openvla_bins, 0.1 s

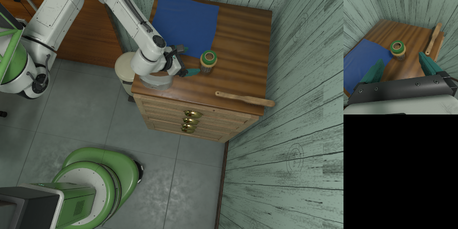R 72 -212 896, 73 -17 66, 42 87 -24, 94. Camera 987, 0 -27 -96

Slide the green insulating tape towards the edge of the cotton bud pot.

134 124 134 128 128 128 255
